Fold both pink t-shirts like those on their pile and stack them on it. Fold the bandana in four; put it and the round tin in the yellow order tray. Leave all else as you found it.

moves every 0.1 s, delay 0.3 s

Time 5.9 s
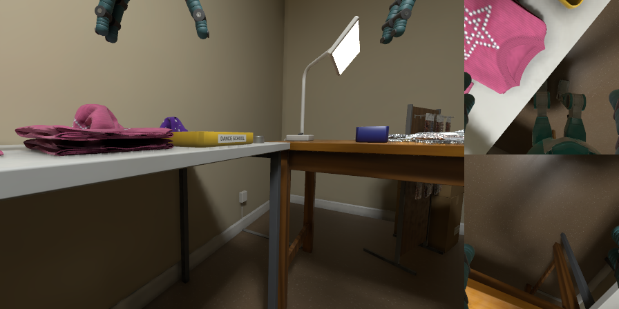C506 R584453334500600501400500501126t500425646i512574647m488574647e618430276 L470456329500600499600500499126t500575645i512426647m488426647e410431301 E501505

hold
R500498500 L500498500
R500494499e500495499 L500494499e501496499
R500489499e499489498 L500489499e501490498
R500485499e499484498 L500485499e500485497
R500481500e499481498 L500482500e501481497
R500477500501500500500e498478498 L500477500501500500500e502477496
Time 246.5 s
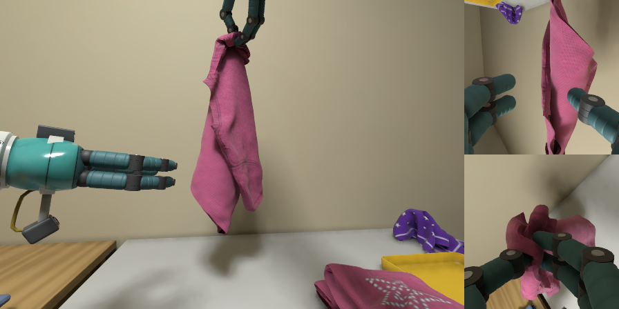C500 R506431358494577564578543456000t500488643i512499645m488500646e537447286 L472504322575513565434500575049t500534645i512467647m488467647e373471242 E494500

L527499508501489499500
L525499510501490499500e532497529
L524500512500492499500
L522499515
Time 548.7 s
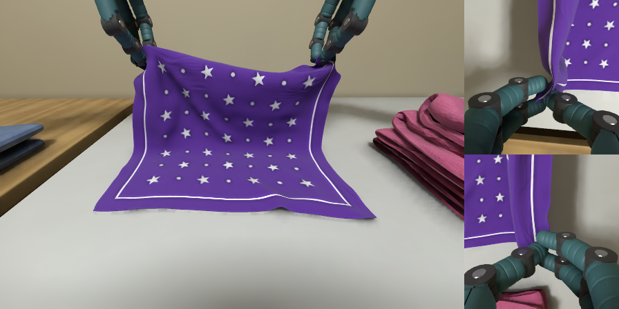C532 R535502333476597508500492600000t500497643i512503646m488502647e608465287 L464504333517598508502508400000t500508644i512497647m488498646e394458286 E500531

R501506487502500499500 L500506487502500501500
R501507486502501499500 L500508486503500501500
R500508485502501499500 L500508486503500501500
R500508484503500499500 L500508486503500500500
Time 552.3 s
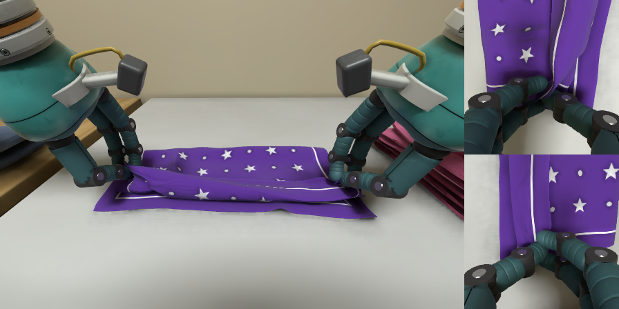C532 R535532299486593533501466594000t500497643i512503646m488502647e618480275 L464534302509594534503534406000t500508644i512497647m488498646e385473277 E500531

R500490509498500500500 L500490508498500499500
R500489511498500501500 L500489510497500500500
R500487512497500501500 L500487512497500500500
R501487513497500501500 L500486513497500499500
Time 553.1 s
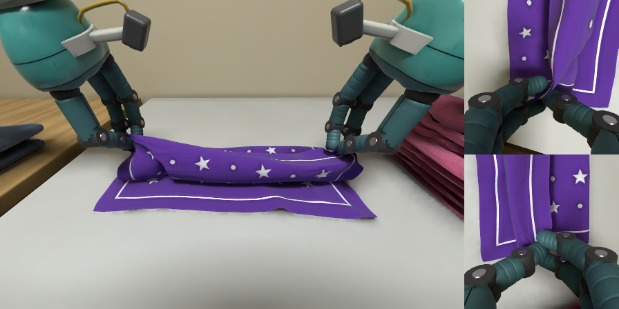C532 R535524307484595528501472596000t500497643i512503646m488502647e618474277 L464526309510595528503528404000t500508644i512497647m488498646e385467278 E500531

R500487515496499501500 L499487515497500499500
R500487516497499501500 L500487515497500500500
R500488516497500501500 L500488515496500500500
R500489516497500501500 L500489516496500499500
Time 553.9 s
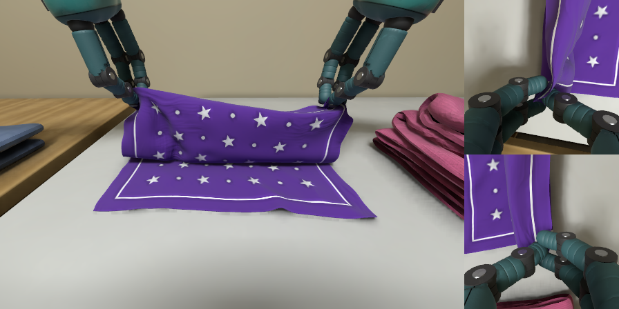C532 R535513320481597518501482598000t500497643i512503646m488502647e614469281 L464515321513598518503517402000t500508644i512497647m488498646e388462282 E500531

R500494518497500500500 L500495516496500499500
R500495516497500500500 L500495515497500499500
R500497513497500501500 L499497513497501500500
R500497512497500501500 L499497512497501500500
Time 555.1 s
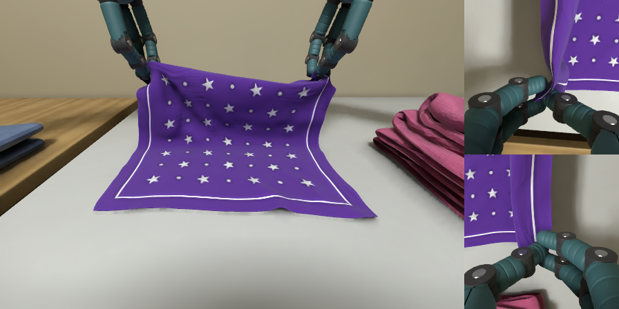C532 R535507336478597505500494600000t500497643i512503646m488502647e606467288 L463509336515599506502505400000t500508644i512497647m488498646e396461288 E500531

R500504497 L500504497501500500500
R500506495501500500500 L500506495
R500508494502500499500 L501507495502500500500
R500510493502500499500 L501510493503499500500
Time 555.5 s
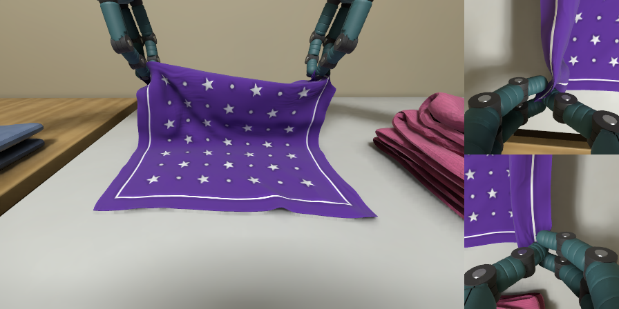C532 R535507335478597506500494600000t500497643i512503646m488502647e606467288 L464509336515599506502506400000t500508644i512497647m488498646e396461288 E500531

R500511492502500500500 L500511492503499500500e493501495
R500511490503500500500 L500511491502500500500
R500512489503500499500 L501510490503500500500
R500512489503501499500 L500512489503500500500
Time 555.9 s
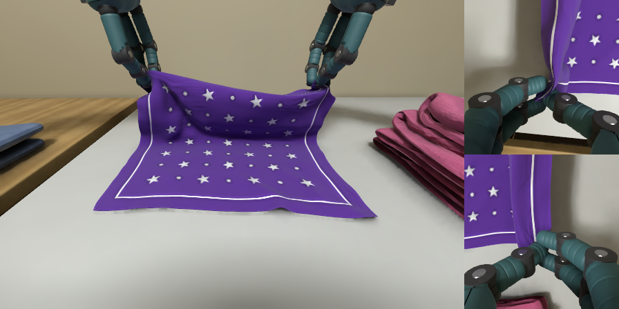C532 R535511333479597508499492600000t500497643i512503646m488502647e608468287 L464513334515599509503509400000t500508644i512497647m488498646e394462287 E500531

R500511488503501499500 L499511489503500501500
R500510487503500499500 L500510489504500501500
R500510487503500499500 L501510489504500500500
R500510488504501499500 L500511488504499500500
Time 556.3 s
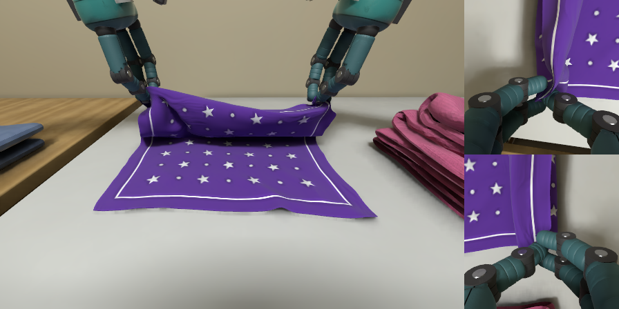C532 R535516329480597513500487599000t500497643i512503646m488502647e611470284 L464518329515598513503513401000t500508644i512497647m488498646e391463284 E500531

R500510487504501500500 L500510488504499501500
R500510487504500500500 L500510488504500501500
R501510487504500499500 L500510488504500501500
R500510487503501499500 L500510488504500501500
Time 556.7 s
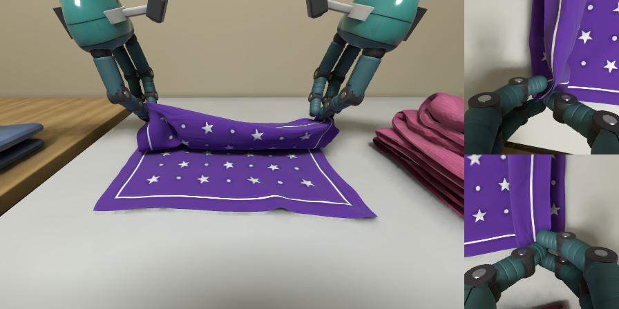C532 R535520323482597518500481598000t500497643i512503646m488502647e613472282 L464522324514597519503519402000t500508644i512497647m488498646e389465282 E500531

R500509488503501499500 L500509489503500500500
R500508490503500499500 L500507490503500500500
R500506491503500499500 L501506492
R500504493 L500505494502499501500
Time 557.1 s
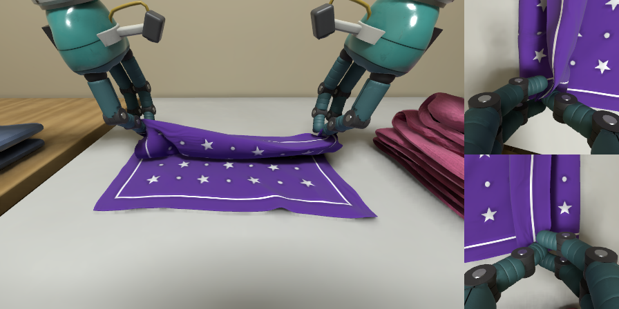C532 R535525318483595524501476597000t500497643i512503646m488502647e616475279 L464526319512596525503525403000t500508644i512497647m488498646e387467280 E500531

R500504495501500500500 L500504495
L500502497501500500500
hold
hold
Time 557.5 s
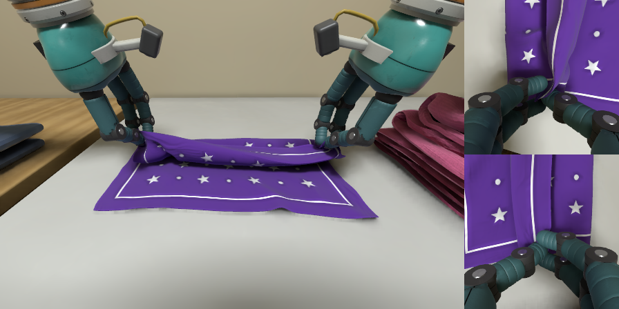C532 R535527314484595528501472596000t500497643i512503646m488502647e617476278 L464529316511595528504528404000t500508644i512497647m488498646e386469279 E500531

hold
hold
R501502497500501499500 L500502500499500501500
R501505494499501498500 L500505499
R500507491498500497500 L499507499498500501500
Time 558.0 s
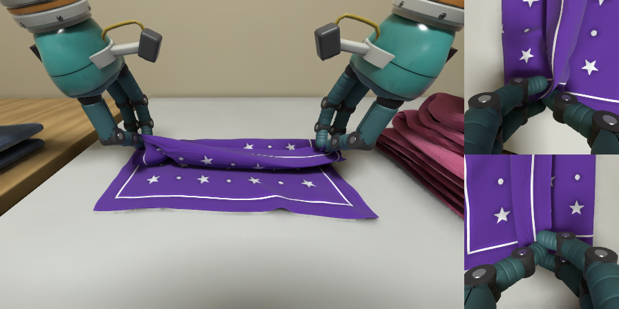C532 R535528313484595528500472596000t500497643i512503646m488502647e617477277 L464530315511595529504529404000t500508644i512497647m488498646e386469279 E500531

R500507490498500497500e496500503 L499507498497500502500
R500507491498500497500 L499507498
R501506493498501497500 L499505499498501501500
R501504495 L499504499
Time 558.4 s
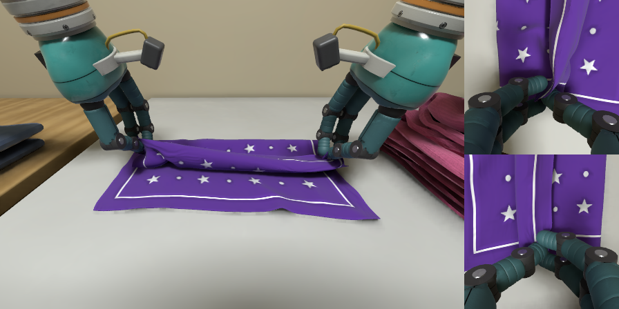C532 R536530311487595527500473596000t500497643i512503646m488502647e616478278 L464532315510596527503527404000t500508644i512497647m488498646e387470280 E500531

L500501500
hold
hold
R500500500497500500500t500524484 L500500499498500501500t500474484i500523486
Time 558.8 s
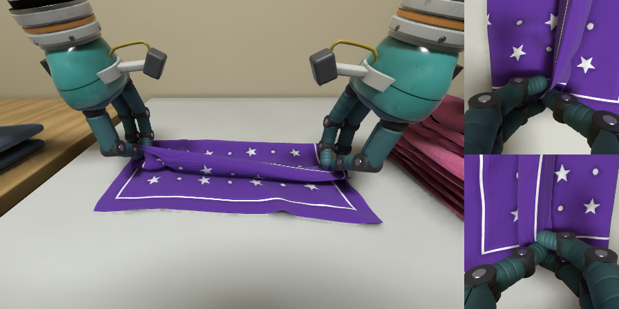C532 R536533308490596525500475597000t500497643i512503646m488502647e615478279 L464534314509597524502524403000t500508644i512497647m488498646e387471280 E500531

R500501499495499500500t500514491i500488493m500488492 L500500498496500501500t500484491i500513492m500512493
R500501498494499499500t500493499i500507498m500508498 L500501498494500500500t500503499i500493498m500492499
R499501496494500499500t500478502i500521500m500521500 L500501497494500500500t500518501i500479499m500478500
R499501495495500499500t500474503i500523501m500524501 L500501494495500501500t500521502i500477500m500476501
R500501494495499499500m500520501 L500501493495500501500t500518502i500481501m500481501
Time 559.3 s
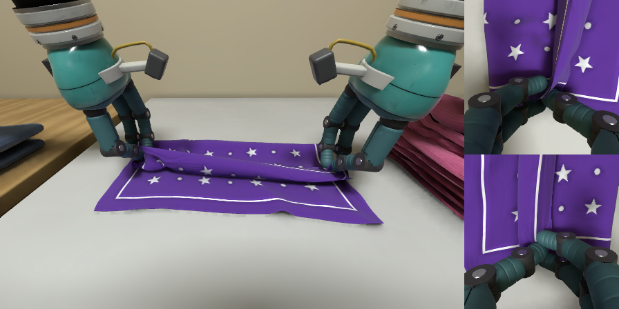C532 R536533308490597521500479598000t500497643i512504646m488502647e615478279 L464534313508597521502521402000t500508644i512497647m488497646e388471281 E500531

R500501494494499499500t500492501i500508501m500509501 L500501492494500500500t500507501i500491501m500492501
R500501494494500499500i500502500m500502500 L500500492494500500500t500501500i500498500m500498500
R500500494495500499500 L500501492495500501500
R500500493495500499500t500501500 L501500492495500501500m500501500
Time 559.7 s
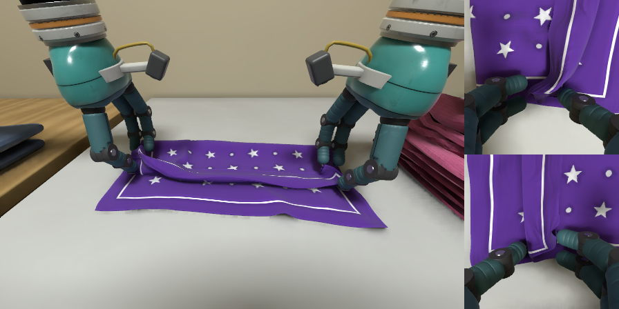C532 R536533305491599513499487599033t500474645i512524646m488524647e613478280 L464535311507599513502513401033t500526645i512476646m488476647e389471281 E500531

R500500492494500499500 L500500491494500501500
R500500492494500500500 L500500491494500500500
R500500491494500500500 L500501490494500500500
R501500490494500499500 L500500489495500501500
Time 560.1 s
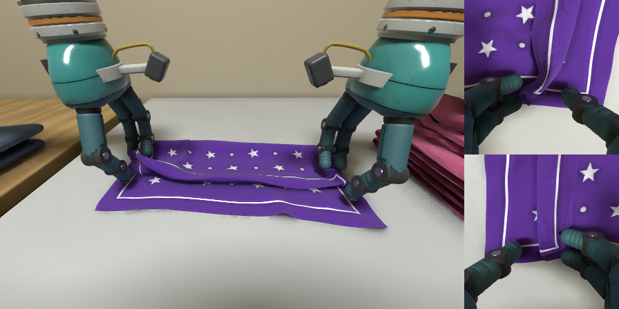C532 R536534302493600505499495600037t500472646i512526647m488526647e612478281 L464535307506600505502505400037t500527645i512474646m488473647e389471282 E500531

R501499490494499499500 L500500488495500501500
R500499490495499499500 L500500488495500500500
R500500491496500499500 L499500489495500500500
R500500492497500499500 L499500490
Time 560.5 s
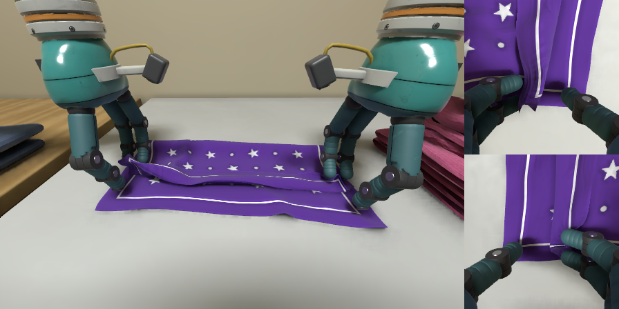C532 R536534298494600496499504600037t500473646i512526647m488526647e612478281 L464535303506600497502496400036t500527645i512474646m488474647e390471282 E500531

R501500492 L500500490
R501501491 L500500490
R501501491 L499501489
R500500491 L499501488
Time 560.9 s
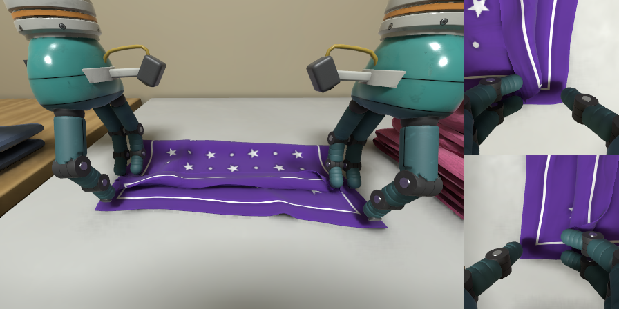C532 R536533294495599489498510599037t500473646i512526647m488526647e611479282 L463535298505599490502490400036t500527645i512474646m488474647e390472282 E500531

R500500490 L500501487e498497499
R500500490 L500500487
R501498489 L499498487
R501495488 L499495487
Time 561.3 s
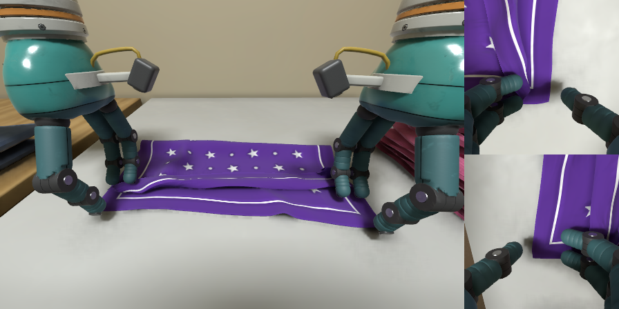C532 R537534290495599489498511599037t500473646i512526647m488526647e612479281 L463535293505599491502490400036t500527645i512474646m488474647e388472281 E500531

R500493487 L500493486
R500492487 L500492487
R500495492 L500495492
hold
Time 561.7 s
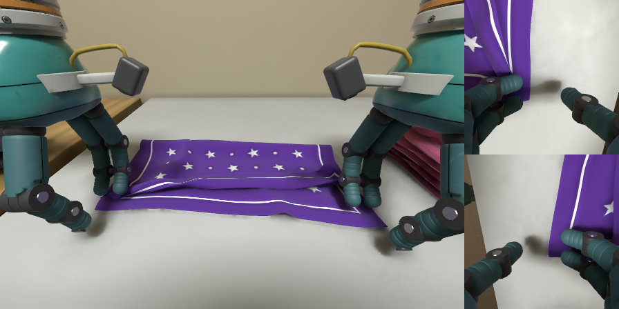C532 R537532285495599489498511599037t500473646i512526647m488526647e613479280 L463534287505599491502490400036t500527645i512474646m488474647e387470280 E500531

hold
L500500500
R500499500t500496500i500504500m500504500 L500499500
R498496502 L501496503500498501500
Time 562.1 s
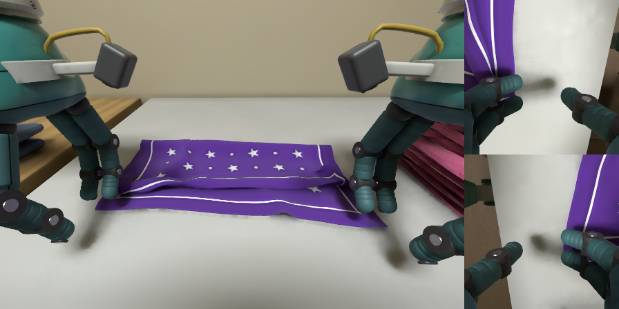C532 R537530282495599489498511599037t500473646i512526647m488526647e614478280 L463532283505599490502490400036t500527645i512474646m488474647e387469280 E500531

R497493505t500496500 L501492507500496502500
R495490507 L502487510500494502500
R494488508 L502485512501492503500
R493489510 L503487515502491504500
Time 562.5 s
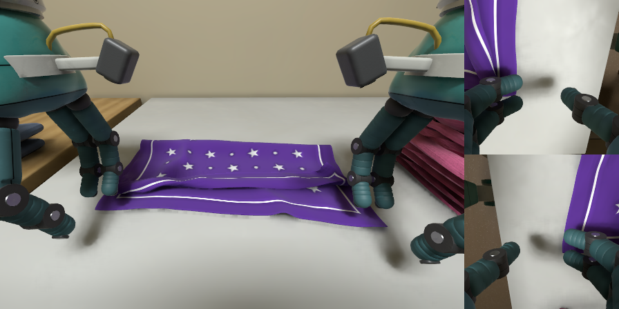C532 R536529282495599489498511599043t500470646i512529647m488529647e613478281 L463530284504599491504490401036t500527645i512474646m488474647e387469280 E500531

R491492512499500500500 L504491517501489504500
R490497514498500500500 L505496518501487502500
R490499515498500499500 L506499518501485501500
R489501515498500499500 L506500518502484500500
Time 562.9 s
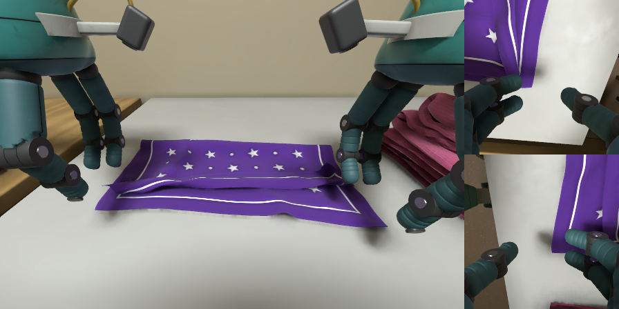C532 R533525286495599489498511599045t500468646i512530647m488530647e610476284 L464525290501600492517492402036t500527645i512474646m488474647e390466283 E500531

R489501515498500499500 L507501518502484500500
R489501515497500499500 L508501518501485501500
R489501515497500499500 L509501518501485501500
R490501515498500499500 L509501517502485500500
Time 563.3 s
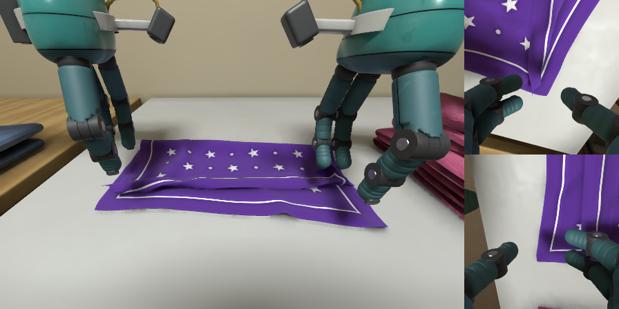C532 R529524293496599485498514599045t500468646i512530647m488530647e605476288 L467524298501600494539495408036t500527645i512474646m488474647e393466286 E500531

R491501515498500499500 L508502517502485500500
R491502514498499499500 L508502516502484501500
R491502513498500499500 L507502515502484501500
R493502512498500499500 L506503514502485500500
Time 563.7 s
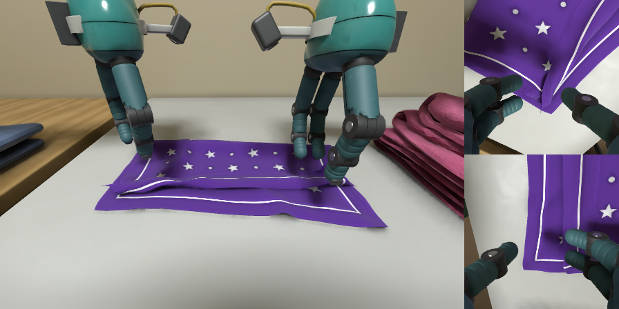C532 R524525299498598481499519598045t500468646i512530647m488530647e598477292 L470525306501600496559496419036t500527645i512474646m488474647e398467289 E500531

R494502510498500499500e490497505 L505503514501485500500
R494503508498500500500 L504505513501485500500
R495505508498500500500 L503507512501485500500
R497509506 L502512510501486500500
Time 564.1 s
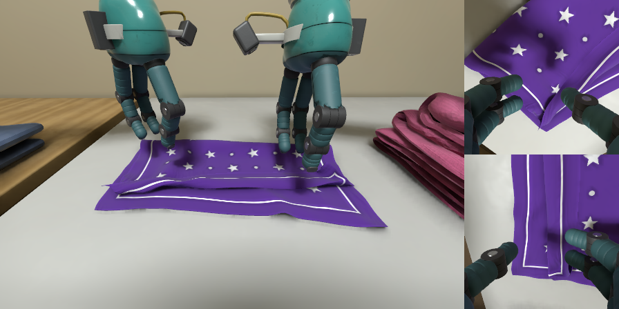C532 R521525304500597477498523597045t500468646i512530647m488530647e592477294 L473526313500600499576499435036t500527645i512474646m488474647e402468291 E500531

R498511505 L502515509501487500500
R498513503 L501516507500489500500
R498512503 L501515505500491500500
R499509502 L500512504500493500500
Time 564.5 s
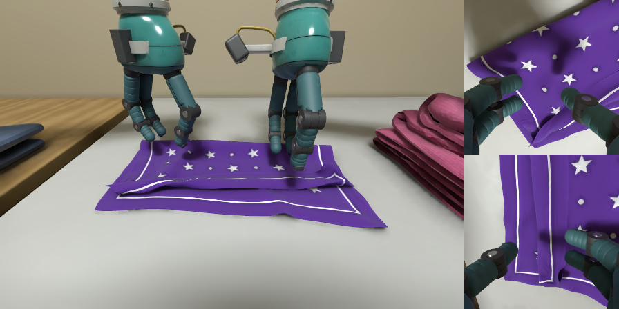C532 R519528307500597475498525597045t500468646i512530647m488530647e589478296 L474530318500600500588500453036t500527645i512474646m488474647e405470292 E500531

R500506501 L500509503500495500500e502501501
R500503500 L500505502500497500500
hold
hold
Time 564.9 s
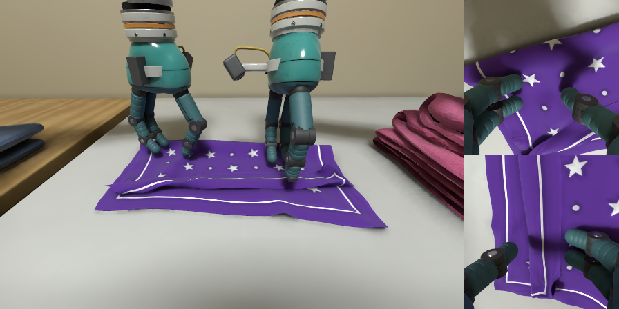C532 R518533308500597475498525597045t500468646i512530647m488530647e588480295 L475536320500600499594500465036t500527645i512474646m488474647e406474292 E500531

hold
L500501500
L500502500
L500502500
L500502500
L500502500
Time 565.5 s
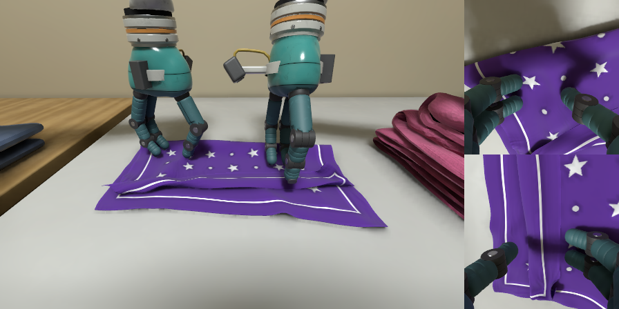C532 R518533308500597475498525597045t500468646i512530647m488530647e588480295 L475537320500600499594500467036t500527645i512474646m488474647e406474293 E500531

L500502500
L500502500
L500503500
hold
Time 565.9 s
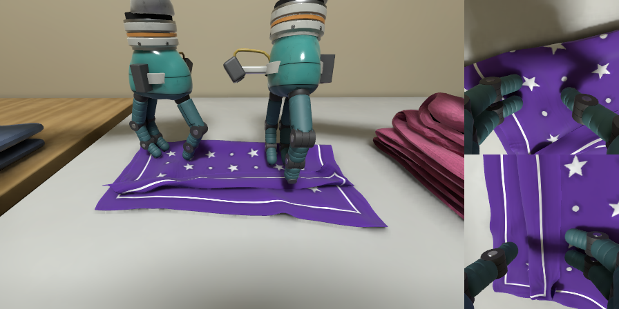C532 R518533308500597475498525597045t500468646i512530647m488530647e588480295 L475538320500600499594500467036t500527645i512474646m488474647e406474293 E500531

Lm500499500
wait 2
R500501499 Li500500501
R500502497
R500502495
R500502493
R500501491 L500502500500500500500
R501500490 Lt500500501
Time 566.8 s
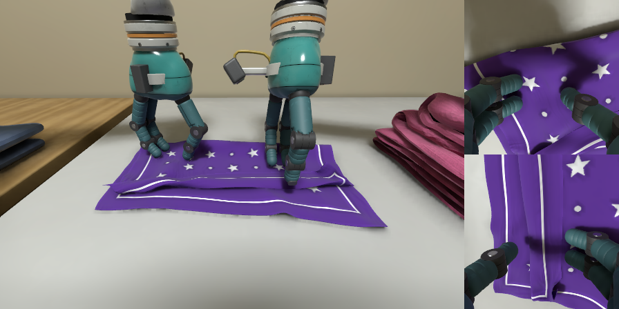C532 R518534308500597475498525597045t500468646i512530647m488530647e588481295 L475538320500600499594500467036t500527645i512474646m488474646e407474293 E500531

R501500489 Lm500500501
R501500487
R502499487 L500503500
R502499487 Lt500501500
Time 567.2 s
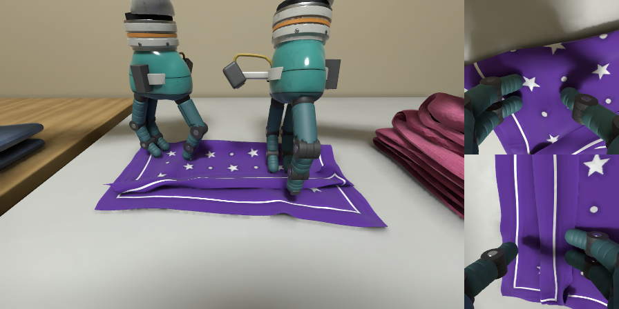C532 R519534304500597475498525597045t500468646i512530647m488530647e589482295 L475538320500600500594500467036t500527645i512474647m488474646e407474293 E500531

R501499487
R501499487
R502499487
R502499487 Li500499500
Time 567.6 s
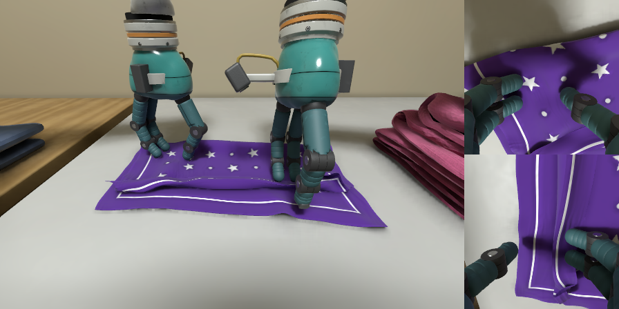C532 R519534298500597476499524597045t500468646i512530647m488530647e591482294 L475538321500600500594500467035t500527646i512474647m488474647e407474293 E500531

R501499487 Lm500500499
R501500486
R501500486 Lt500501500
R502500487
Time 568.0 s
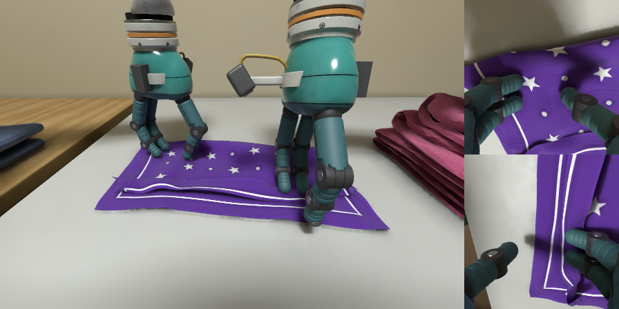C532 R520534292500597476498524597045t500468646i512530647m488530647e593483293 L475538321500600500594500467036t500527646i512474647m488474647e407474293 E500531

R502500487 Lm500500501
R501500487
R501498489
R501497490500500499500
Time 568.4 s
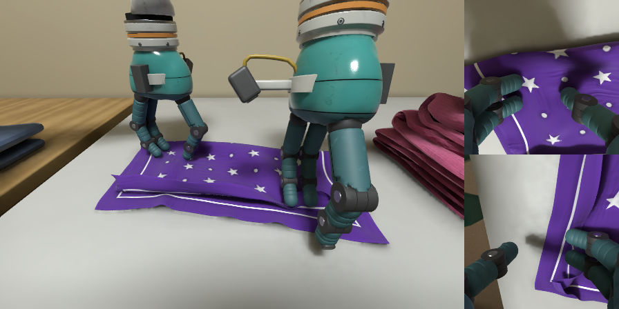C532 R520533286500597476498524597045t500468646i512530647m488530647e594483292 L475538320500600500594500467036t500527645i512474647m488474646e407474293 E500531

R501496492
R501496493500500500500 Lm500499500
R501496495
R500497496
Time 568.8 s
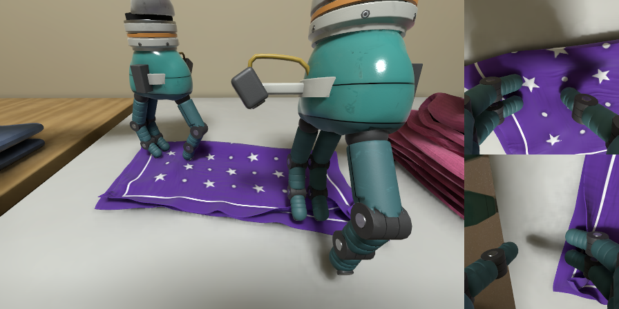C532 R521533281500597476499524597045t500468646i512530647m488530647e595484291 L475538321500600500594500467036t500527645i512474647m488475647e407474293 E500531

hold
hold
hold
R501499500501498500500t500503500i500498500m500498500 L500501500t500505500i500496500m500495500
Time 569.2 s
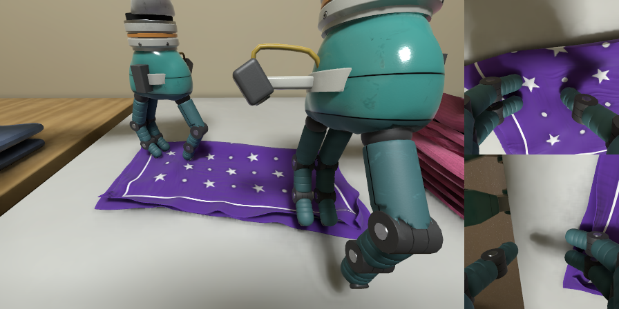C532 R521531279500597476499524597045t500468646i512530647m488530647e595483291 L475538321500600500594500467036t500527645i512474647m488474646e407474293 E500531

R501497501501496501500t500506498i500496499m500495499 L500499500i500495500
R501496501501495501500t500503500i500498500m500498500 L500497500t500505500m500495500
R501495500502494501500t500499500m500501500 L500495500t500502500i500498500m500499500
R502494500503492502500i500501501 L501494501t500499500i500501500m500501500
R502494501503491502500i500501500m500501500 L501493501
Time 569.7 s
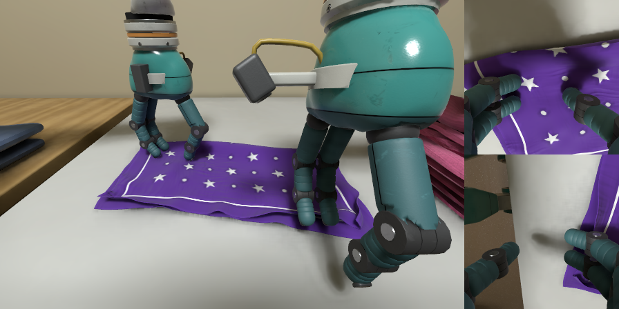C532 R521530279500597477496523597041t500471645i512529646m488529647e595483291 L475538320500600499594500467041t500530645i512472647m488471646e407474293 E500531

R503494501503490502500 L501492501
R503493501503489502500 L501491501t500499500
R503493502503488502500 L502491500
R504494502504487502500 L503491500
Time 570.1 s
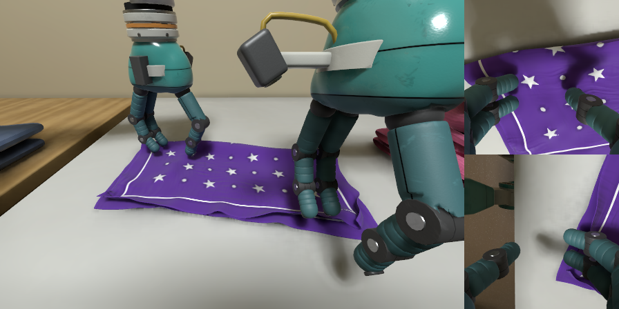C532 R522528279501598481484519597042t500470645i512529647m488529647e596481292 L475535321500600499594500467044t500531645i512470647m488470646e407473293 E500531

R505496501504486502500 L506491501499498500500
R505496501504486501500 L510491501498497500500
R505497502504486501500 L515491501498497500500
R505498502503486501500 L520491502498497500500
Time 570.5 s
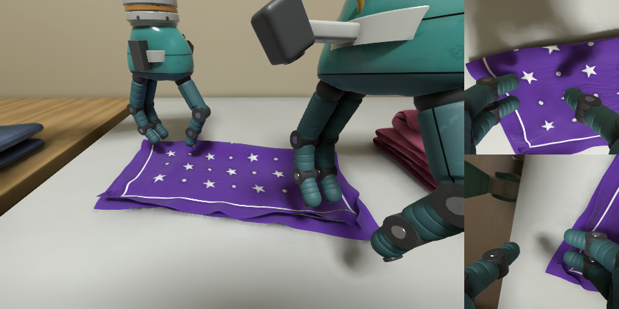C532 R524525280501599486466513593042t500470645i512529646m488529647e597478292 L476531321500600499594500467042t500530645i512471647m488471646e407471294 E500531

R505498502503486501500e505492499 L524492501498497500500
R506497502504485501500 L527492501498496500500
R506497502504485501500 L529493501498496500500
R506498502504486501500 L531494501498497500500
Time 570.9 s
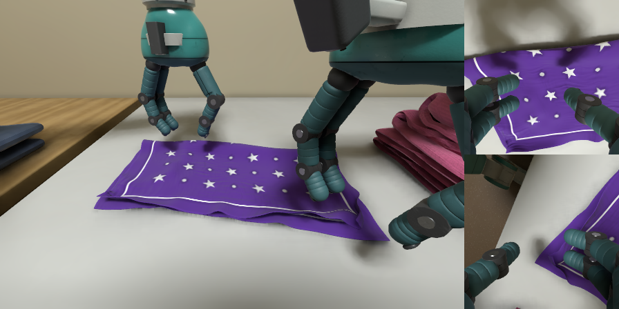C532 R526524281501600492447508584042t500470645i512529646m488529647e599477291 L482527322500600497596499471042t500530645i512471647m488471646e413470296 E500531

R505499503504486501500 L531495500498497500500
R505500503504486501500 L531496500499496500500
R505500503504486501500 L529498500499497501500
R505500504504486500500 L527499500499497501500
